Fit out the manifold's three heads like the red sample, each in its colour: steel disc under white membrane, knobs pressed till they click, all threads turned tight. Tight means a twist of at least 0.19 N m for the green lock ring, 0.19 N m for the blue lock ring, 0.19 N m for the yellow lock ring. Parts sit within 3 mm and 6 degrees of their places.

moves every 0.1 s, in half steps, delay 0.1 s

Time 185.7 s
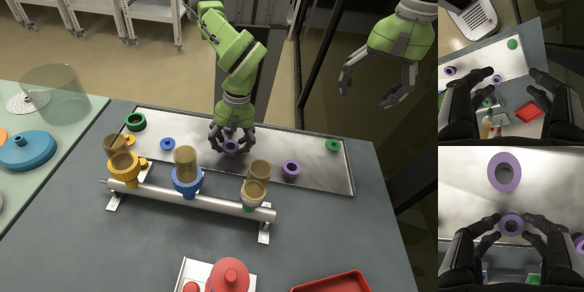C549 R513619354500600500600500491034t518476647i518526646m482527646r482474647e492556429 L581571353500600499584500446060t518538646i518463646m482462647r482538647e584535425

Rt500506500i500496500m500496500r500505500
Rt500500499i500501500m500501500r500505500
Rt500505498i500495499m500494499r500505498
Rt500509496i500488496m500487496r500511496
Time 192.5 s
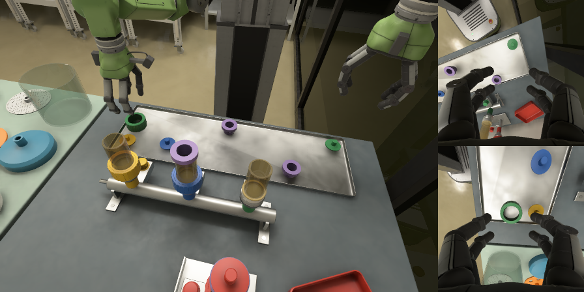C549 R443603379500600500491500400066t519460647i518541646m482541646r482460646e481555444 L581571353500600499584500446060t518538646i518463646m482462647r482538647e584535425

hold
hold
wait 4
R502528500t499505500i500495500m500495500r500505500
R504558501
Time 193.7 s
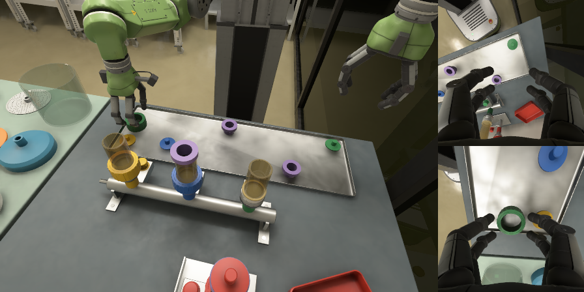C549 R444617378500600501491501400055t518465647i518536646m482536646r482464646e482560445 L581571353500600499584500446060t518538646i518463646m482462647r482538647e584535425

R500512502t500505500i500495500m500495500r500505500
R502504502t500505500i500496500m500495500r500505500
Rt500501500i500499500m500495500
Rt500504499i500494499m500494499r500505499
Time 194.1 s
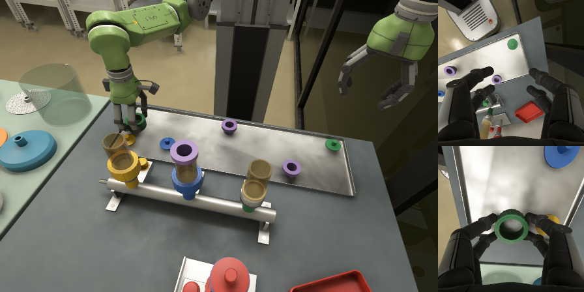C549 R443622378500600500491500400045t518470647i518532646m482532646r482469646e482561445 L581571353500600499584500446060t518538646i518463646m482462647r482538647e584535425

Rt500508497i500487497m500488497r500511497
R502498502t500512497i500482496m500483496r500517496
R502486502m500483496
R502470500500498500500
R509456494500486500500
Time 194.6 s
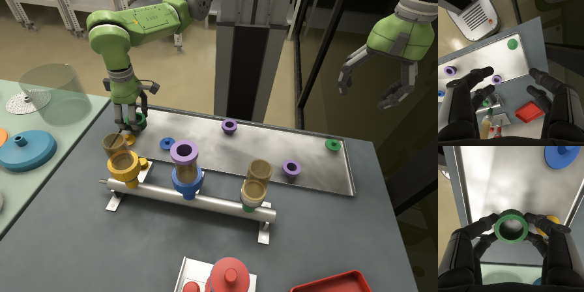C549 R444621378500600500491500400042t519472646i518530646m482530646r482471646e482561445 L581571353500600499584500446060t518538646i518463646m482462647r482538647e584535425

R520446482500470500500
R541440461500442500500
R560434445500418500500
R573428433500400500500
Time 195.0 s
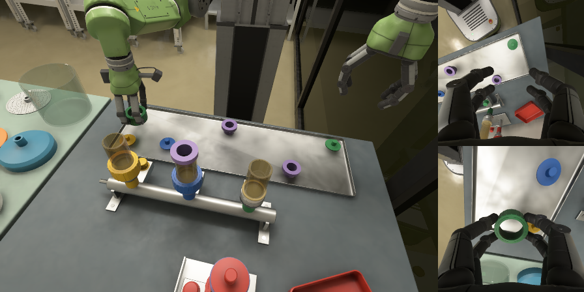C549 R448611374500600500514500401042t519472646i518529646m482530646r482471646e482558443 L581571353500600499584500446060t518538646i518463646m482462647r482538647e584535425

R578424430500392500500
R578422428500388500500
R578422426500388498500
R578424426500388498500
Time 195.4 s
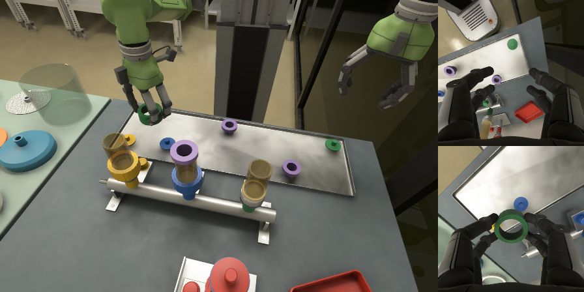C549 R464595360499600500578501437042t519472646i518529646m482530646r482471646e482550433 L581571353500600499584500446060t518538646i518463646m482462647r482538647e584535425

R578426428498388498500
R578430428498388498500
R580434429498388500500
R580442429498388500500
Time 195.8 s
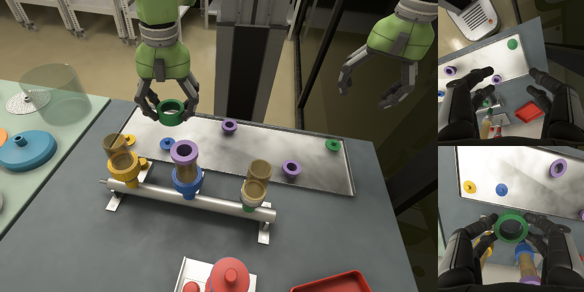C549 R480580344500600500599500513042t519472646i518529646m482530646r482471646e484537419 L581571353500600499584500446060t518538646i518463646m482462647r482538647e584535425

R578450428500388500500
R578460428500388500500
R578472428498386498500
R578484428498386498500
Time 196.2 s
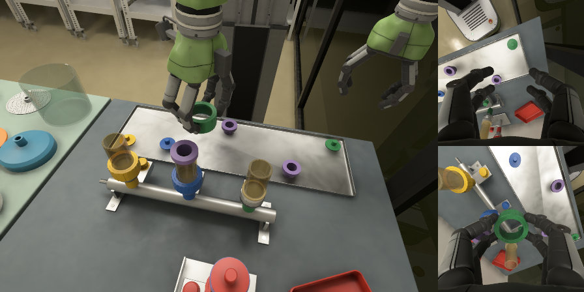C549 R497570329499600501559500581042t519472646i518529646m482530646r482471646e490524404 L581571353500600499584499446060t518538646i518463646m482462647r482538647e584535426

R576492428498390498500
R573498431498396498500e537470430 Le500498498
R566504438496404497500
R548508455496428499500
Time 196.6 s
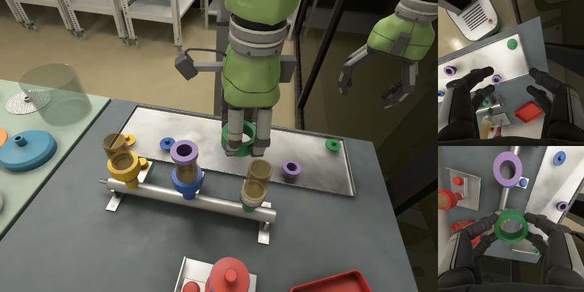C549 R515568312500600502475498597042t519472646i518529646m482530646r482471646e500513385 L581571353500600499584500446060t518538646i518463646m482462647r482538647e584535426

R528510473496454499500
R510512490498478500500
R500510498
Re498530498
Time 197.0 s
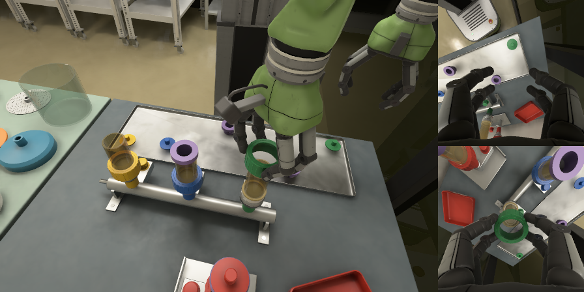C549 R521570307500600501447499585042t519472646i518529646m482530646r482471646e503511381 L581571353500600499584500446060t518538646i518463646m482462647r482538647e584535426

R497502504498502498500
hold
hold
hold
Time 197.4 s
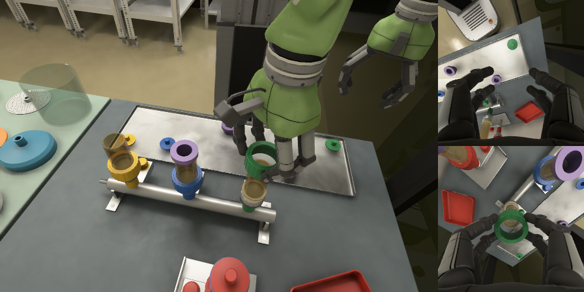C549 R521570307501600500448500585042t519472646i518529646m482530646r482471646e502513382 L581571353500600499584500446060t518538646i518463646m482462647r482538647e584535426

hold
R497498504
R495498505
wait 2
R500498502
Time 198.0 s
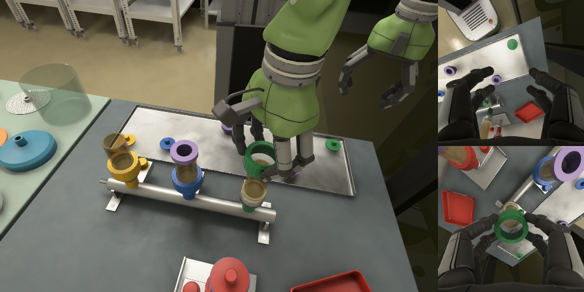C549 R521571307501600500448500585042t519472646i518529646m482530646r482471646e502513382 L581571353500600499584500446060t518538646i518463646m482462647r482538647e584535426

hold
R500504502
R499516504
R499530504
R499542504
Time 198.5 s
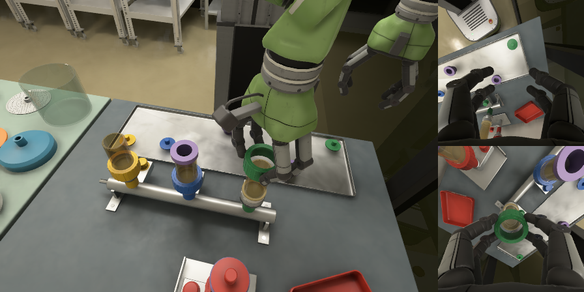C549 R521573307501600500448500585042t519472646i518529646m482530646r482471646e502514382 L581571353500600499584500446060t518538646i518463646m482462647r482538647e584535426

R500552502
R500560502
R501558504
R501552504
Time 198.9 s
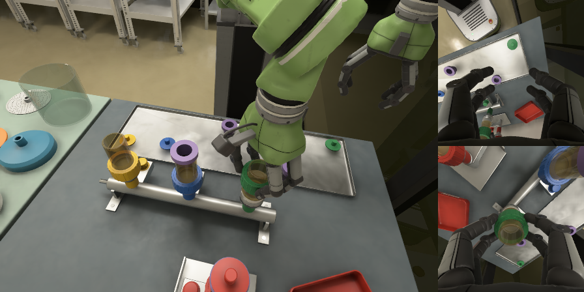C549 R521585307500600501448500585042t519472646i518529646m482530646r482471646e502519382 L581571353500600499584500446060t518538646i518463646m482462647r482538647e584535426

R501542504
R499528504
R499516504498504500500
R499510504498512500500
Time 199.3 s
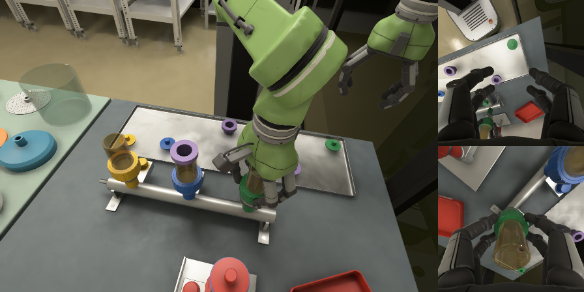C549 R521593307500600500449500586042t519472646i518530646m482529646r482471646e502524382 L581571353500600499584500446060t518538646i518463646m482462647r482538647e584535426

R499504504500530500500
R501504504500554500500
R501504504500578500500
R501504504500600500500
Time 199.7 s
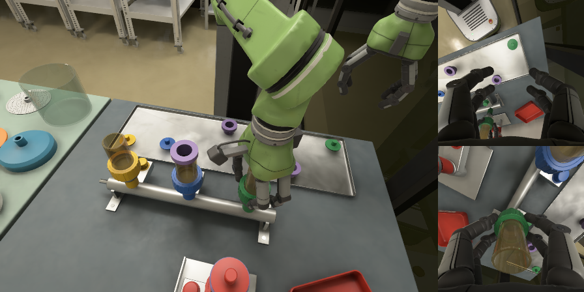C549 R521593307500600499482501598042t519472646i518530646m482529646r482471646e503525382 L581571353500600499584500446060t518538646i518463646m482462647r482538647e584535426

R501504504500614498500
R501502504500618498500
R501502504500618498500
R501502504500618500500
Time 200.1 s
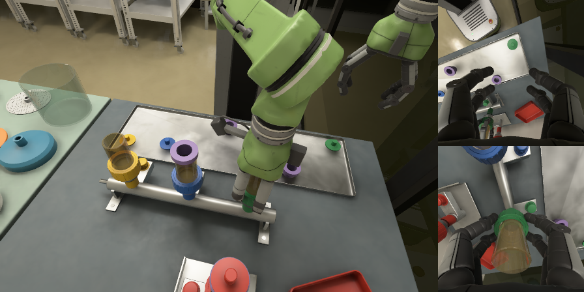C549 R521593307500600499560501580042t519472646i518530646m482529646r482471646e503528382 L581571353500600499584500446060t518538646i518463646m482462647r482538647e584535426

R501502504500618500500
R501502504500618498500
R501502504500616498500i501485496m501486496r501515496
R501502504500618498500i501485496m501486496r501515496
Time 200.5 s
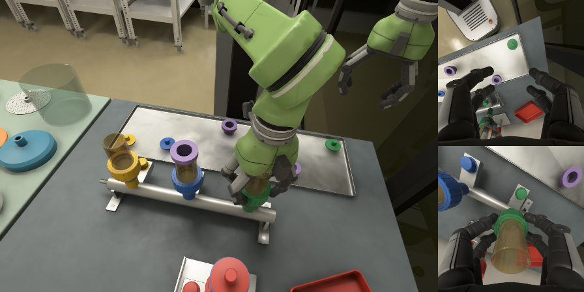C549 R521593307500600499600500510042t519472646i518529646m482529646r482471646e503530382 L581571353500600499584500446060t518538646i518463646m482462647r482538647e584535426

R501502504500618500500i501485496m501486496r501515496
R501502504500618500500i501485496m501486496r501515495
R501502504500618500500t499511497i501485496m501486496r501515495
R501502504500618498500i501485496m501486496r501515495
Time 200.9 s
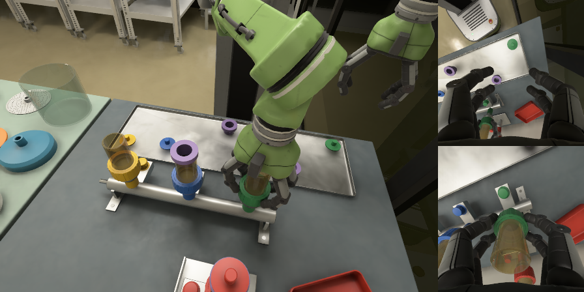C549 R521593307499600500580501441042t519471646i518529646m482529646r482471646e503531382 L581571353500600499584500446060t518538646i518463646m482462647r482538647e584535426

R501502504500618498500i501485496m501486496r501515496
R501500504500618500500i501485496m501486496r501515496
R501500504500606500500i501485496m501486496r501515496
R502500502498586500500i502485496m502486496r501515496
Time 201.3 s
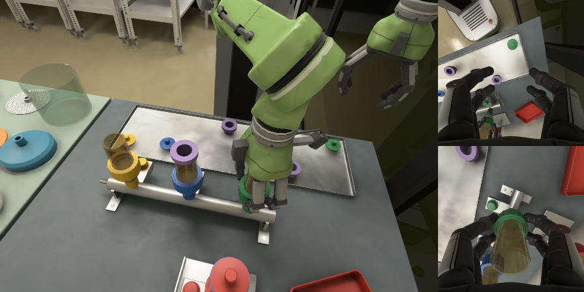C549 R521594307500600501501501400042t519471646i518529646m482529646r482471646e503532382 L581571353500600499584500446060t518538646i518463646m482462647r482538647e584535426

R502500502498556500500i502485496m502486496r502515496
R501500504500526502500i502485496m502486496r502515496
Ri502485496m502486496r502515496
R502500502500502500500i502485496m502485496r502515496
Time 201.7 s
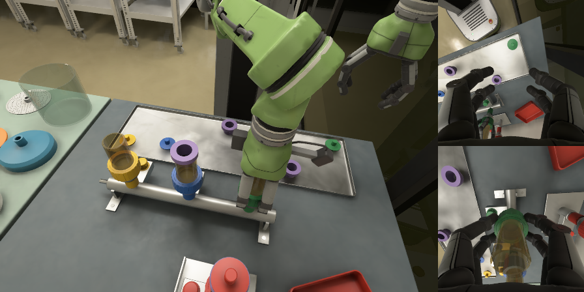C549 R521594307500600500476500403042t519472646i518529646m482529646r482471646e503532382 L581571353500600499584500446060t518538646i518463646m482462647r482538647e584535426

Ri502485496m502485496r502515496
Ri502485496m502485496r502515496
R500498502i502485496m502485496r502515496
Ri502485496m502485496r502515496
Ri502485496m502485496r502515496
Ri502485496m502485496r502515496
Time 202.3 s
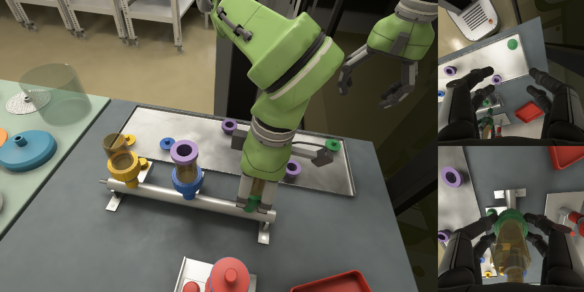C549 R521594307500600500475500403042t519472646i518529646m482529646r482471646e503533382 L581571353500600499584500446060t518538646i518463646m482462647r482538647e584535426

Ri502485496m502485496r502515496
Ri502485496m502485496r502515496
Ri502485496m502485496r502515496
Ri502485496m502485496r502515496
Rt499508498i501489498m501490498r501511498
R502500502500498500500t500502500i500497500m500497500r500503500
R504500503500496500500t500499500i500501500m500501500r500499500
R504500503500492500500t500499500i500501500m500501500r500499500
R504502503500486502500t500498500i500502500m500502500r500498500
R501500504500464502500t500497500i500502500m500502500r500498500
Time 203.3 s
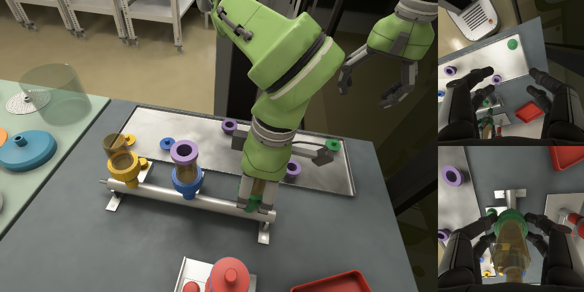C549 R521594307500600500479500402045t519470646i518531646m482531646r482469646e503532382 L581571353500600499584500446060t518538646i518463646m482462647r482538647e584535426

R501498504500438500500t500495500i500504500m500504500r500496500
R499498504500410500500m500505500r500496500
R499498504500390500500
R497498504500380500500m500501500
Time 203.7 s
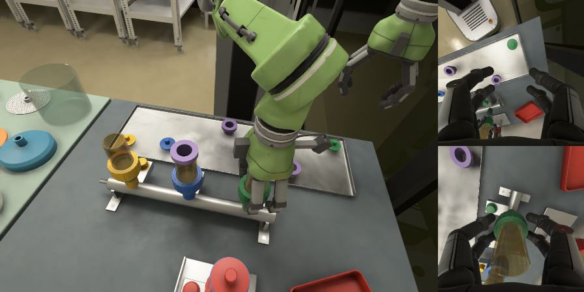C549 R522594307499600500519500402052t519466646i518534646m482535646r482466646e503532382 L581571352500600499584500446060t518538646i518463646m482462647r482538647e584535426

R498496502500378500500
R497498504500378500500
R499500504500378500500t499499500
R499500504500378500500
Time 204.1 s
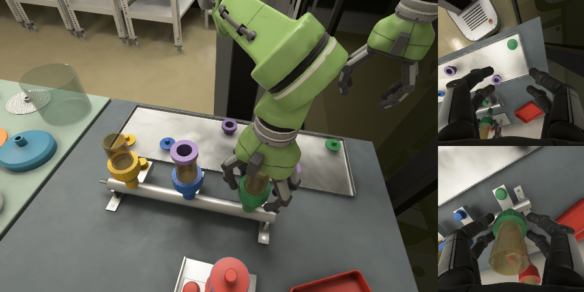C549 R521594307499600500592500461054t519465646i518535646m482536646r482464646e503531382 L581571353500600499584500446060t518538646i518463646m482462647r482538647e584535426

R500498502500376500500
R500496502500376500500
R497498504500378500500
R497498504500378500500
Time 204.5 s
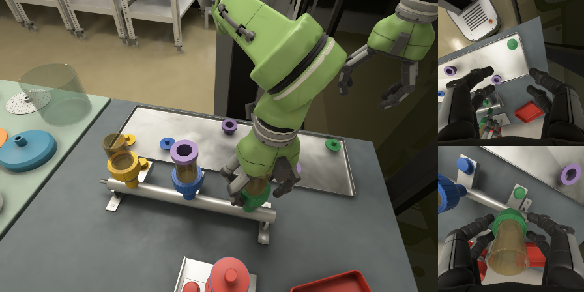C549 R522594307500600500593500537055t518464646i518535646m482536646r482464646e503530382 L581571353500600499584500446060t518538646i518463646m482462647r482538647e584535426

R499498504500378500500
R499498504500378500500
R499498504500378500500
R499498504500376500500
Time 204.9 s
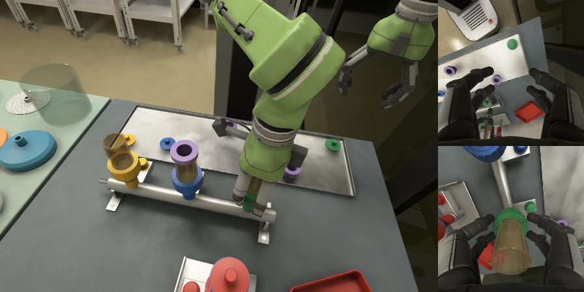C549 R521594307500600500531500595055t518464646i518535646m482536646r482464646e503528382 L581571353500600499584500446060t518538646i518463646m482462647r482538647e584535426

R499498504500378500500
R500498502498378500500
R500498502498378500500
R497498504500378500500
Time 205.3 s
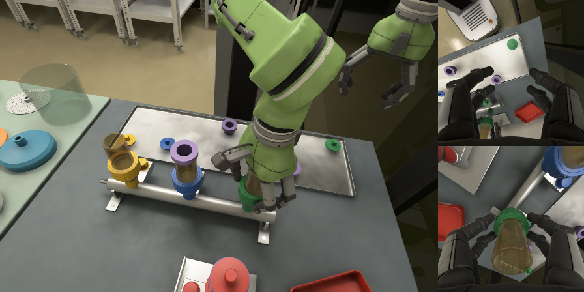C549 R522594307500600500446500584055t518464646i518535646m482536646r482464646e503526382 L581571353500600499584500446060t518538646i518463646m482462647r482538647e584535426

R497498504500378500500
R497498504500378500500
R499498504500382500500
R500498502500402500500e501490496
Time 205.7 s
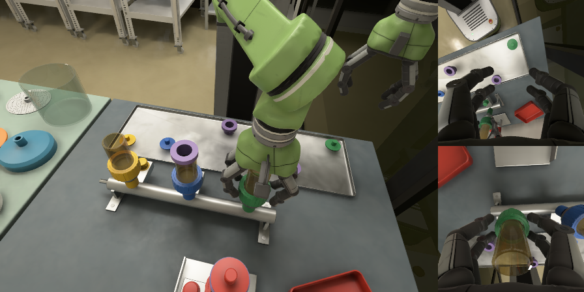C549 R521594307500600501400500501055t518464646i518535646m482536646r482464646e503522381 L581571353500600499584500446060t518538646i518463646m482462647r482538647e584535426

R500498502500426500500e501508496 Le501498496
R499498504500460500500
R499498504
hold
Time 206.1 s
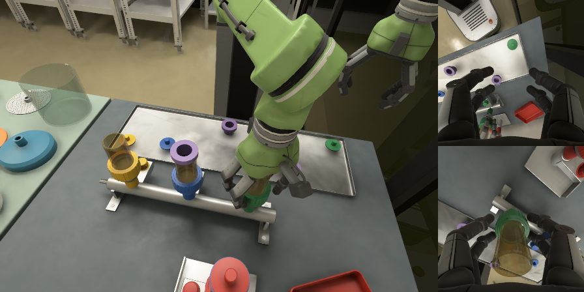C549 R522594307500600501409500458055t518464646i518535646m482536646r482464646e503523381 L581571353500600499584500446060t518538646i518463646m482462647r482538647e584535426

hold
Rt500503500i500497500m500497500r500503500
R499498504500504500500t500505500i500496500m500495500r500505500
R499498504500508500500
R499498504500516500500t500505500i500496500m500499500r500505500
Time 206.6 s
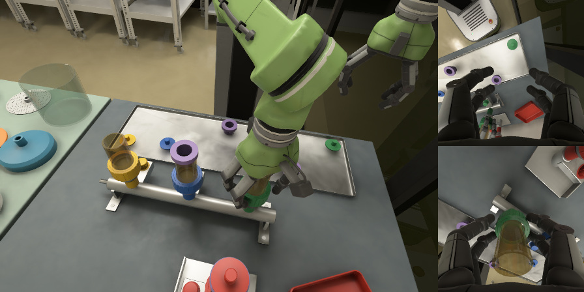C549 R521594307500600501409500459051t518466646i518534646m482534646r482466646e503523381 L581571353500600499584500446060t518538646i518463646m482462647r482538647e584535426

R499498504500538500500t500505500i500501500m500501500r500505500
R499498504500562500500
R499498504500588500500t500505500r500505500
R497498504498606500500t500502500i500494500m500495500r500503500
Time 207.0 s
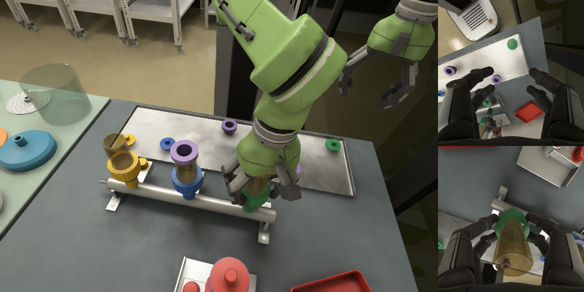C549 R522594307500600501401500484046t518472647i518533646m482535647r482471646e503524381 L581571353500600499584500446060t518538646i518463646m482462647r482538647e584535426

R497500504498616500500t500506498i500486498m500489498r500508498
R497500504500618500500t500510497i500480496m500482497r500514496
R499498504500618500500t500512496m500484496r500515495
R499498504500618500500m500486497
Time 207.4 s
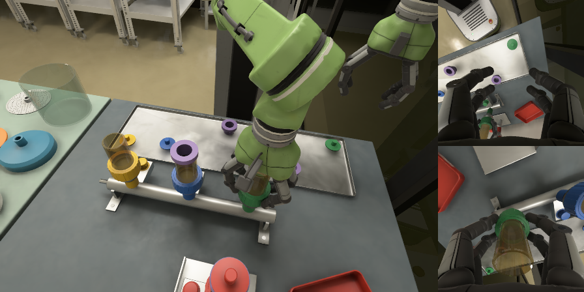C549 R521594307500600500420500559044t518472646i518532646m482531646r482473646e503528382 L581571353500600499584500446060t518538646i518463646m482462647r482538647e584535426

R501498506500620500500m500487497
R501498506500620500500r500515496
R501498506500618500500
R501498506500618498500
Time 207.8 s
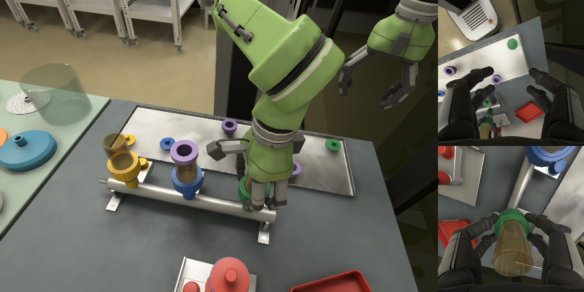C549 R521594306500600500503500600043t518472646i518531646m482530646r482473646e503531382 L581571352500600499584500446060t518538646i518463646m482462647r482538647e584535426

R503498507500618498500
R503498507500618500500
R503498507500618500500
R503498505500618500500
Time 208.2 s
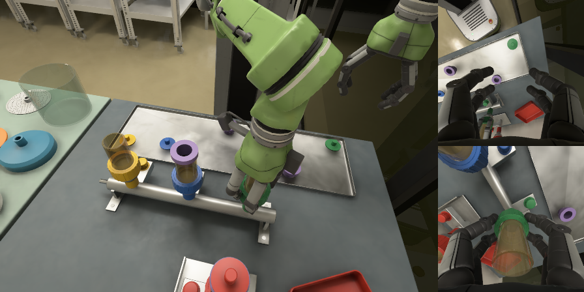C549 R521594306500600500570500572043t518472646i518531646m482530646r482472646e503532382 L581571352500600499584500446060t518538646i518463646m482462647r482538647e584535426

R505498505500618500500
R505498505500618500500
R505498505500618500500
R505498505500618500500
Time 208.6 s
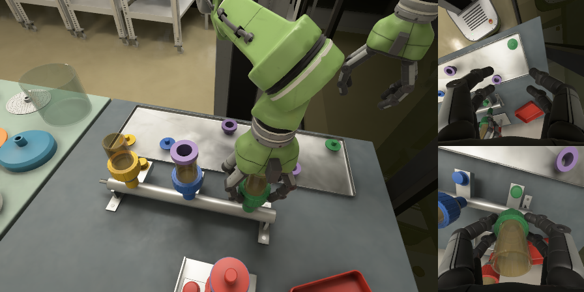C549 R521594307499600500600501495043t518472646i518530646m482530646r482472646e503533382 L581571353500600499584500446060t518538646i518463646m482462647r482538647e584535426

R505498503500618500500
R504498503498618498500
R504498503498618498500
R504498503500614500500
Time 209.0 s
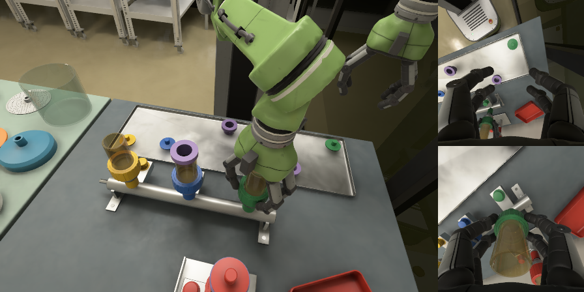C549 R521594307499600500562501421043t518472646i518530646m482530646r482472646e503534382 L581571353500600499584500446060t518538646i518463646m482462647r482538647e584535426

R504498503500596500500
R504498503500572500500
R504498503500542500500
hold
